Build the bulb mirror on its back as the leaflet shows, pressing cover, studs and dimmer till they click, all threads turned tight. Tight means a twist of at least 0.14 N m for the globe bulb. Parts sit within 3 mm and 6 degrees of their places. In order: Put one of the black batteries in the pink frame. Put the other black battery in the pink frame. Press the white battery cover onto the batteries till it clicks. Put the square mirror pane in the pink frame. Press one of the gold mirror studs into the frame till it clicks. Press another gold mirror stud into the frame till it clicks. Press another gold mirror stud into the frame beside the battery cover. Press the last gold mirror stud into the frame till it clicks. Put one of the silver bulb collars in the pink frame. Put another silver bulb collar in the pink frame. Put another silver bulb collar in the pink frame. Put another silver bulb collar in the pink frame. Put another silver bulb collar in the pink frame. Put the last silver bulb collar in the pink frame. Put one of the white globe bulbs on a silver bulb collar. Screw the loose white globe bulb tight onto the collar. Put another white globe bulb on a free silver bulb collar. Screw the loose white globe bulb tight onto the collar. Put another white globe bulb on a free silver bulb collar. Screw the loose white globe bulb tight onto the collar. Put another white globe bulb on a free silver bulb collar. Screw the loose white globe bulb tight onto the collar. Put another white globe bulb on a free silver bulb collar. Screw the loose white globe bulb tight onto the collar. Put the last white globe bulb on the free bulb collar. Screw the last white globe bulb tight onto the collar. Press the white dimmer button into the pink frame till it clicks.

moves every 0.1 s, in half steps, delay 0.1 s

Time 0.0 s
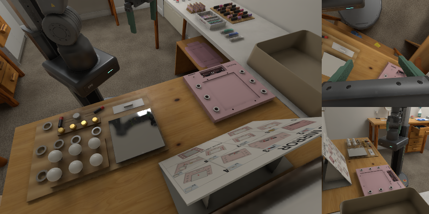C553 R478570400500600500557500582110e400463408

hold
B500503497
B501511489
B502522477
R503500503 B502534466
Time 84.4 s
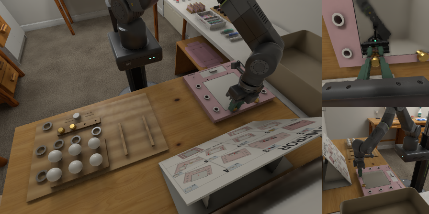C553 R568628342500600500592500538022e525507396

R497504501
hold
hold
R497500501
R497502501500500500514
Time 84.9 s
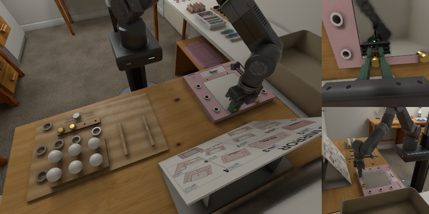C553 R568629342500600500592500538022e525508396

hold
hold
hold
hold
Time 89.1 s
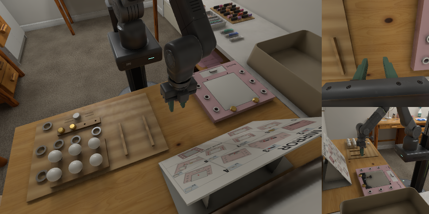C553 R505617335501600500593499537036e492486392

R380498486
R380498486
R382500487
R382500487
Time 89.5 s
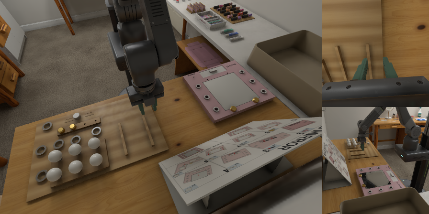C553 R479617332500600500593499537036e478484388

R380498486499502502500
R379498488
R381498488
R382498487
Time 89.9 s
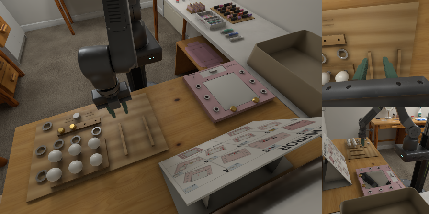C553 R452617329500600500593500536036e464484385

R382500487500502500500
R382500487
R384502487
R391504490
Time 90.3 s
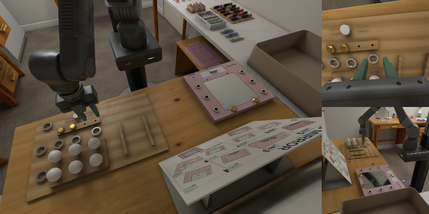C553 R426617326501600500594499535036e450487381

R410514492
R430524495
R453524496
R473518497
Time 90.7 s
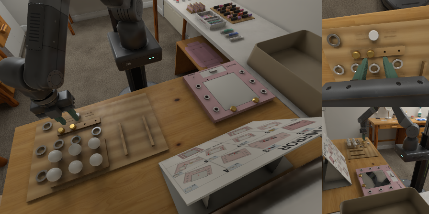C553 R407621324501600501594499535036e438492377

R489508501
hold
hold
hold
hold
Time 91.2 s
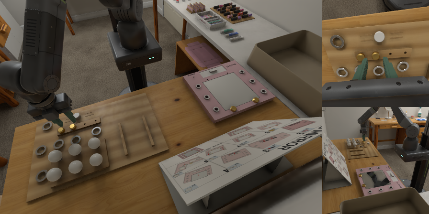C553 R404623324500600500594500535036e435494376

hold
R503500503
R505500504
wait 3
R500514500
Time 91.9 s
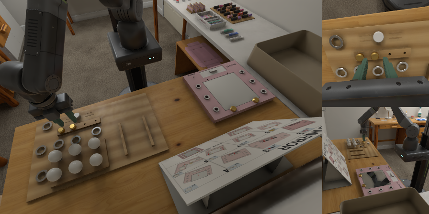C553 R405623324500600500594500535036e436494376

R500530500
R499538502
R499534502
R501522503
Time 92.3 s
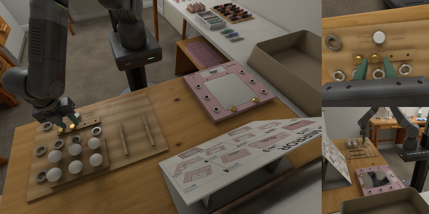C553 R405629324500600501594500535036e435497373

R501508503
hold
hold
R502498501499500502464
